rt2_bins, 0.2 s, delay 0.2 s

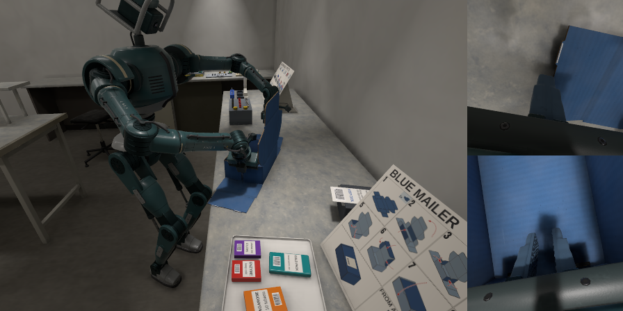R 503 -63 19, -1 50 -87, 100 5 1, 20. L 492 301 37, 1 2 -100, 2 -100 -2, 0. Base. Camera 794 -857 551, -36 81 -47, 92 39 -4

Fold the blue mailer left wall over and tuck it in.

0 128 128 128 128 128 128 208 128 120 140 105 127 128 254 128 128 128
